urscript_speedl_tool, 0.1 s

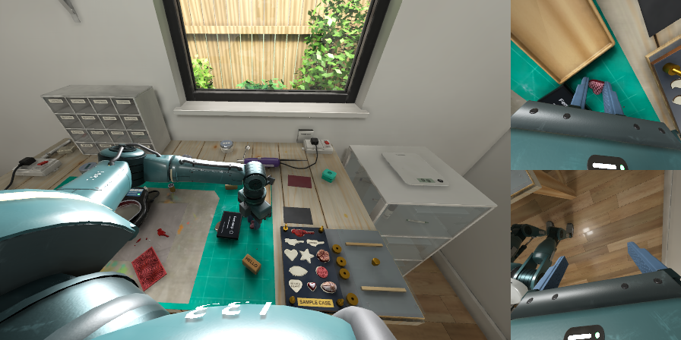R 518 334 -88, -1 100 -2, 99 1 -17, 110. L -6 531 359, -1 100 -1, 62 0 -78, 27. Base. Head 28 40. Camera 547, 0 64 77, 100 0 0

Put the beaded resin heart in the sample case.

speedl(in_tool([0.000, 0.000, 0.000, 0.00, 0.00, 0.00]), a=5) # right
rq_move(0) # right
speedl(in_tool([-0.004, 0.030, -0.172, 0.05, -0.07, 0.27]), a=5) # left
rq_move(209) # left
set_base([0.000, 0.000, 0.00])
set_head([0.00, 0.00])
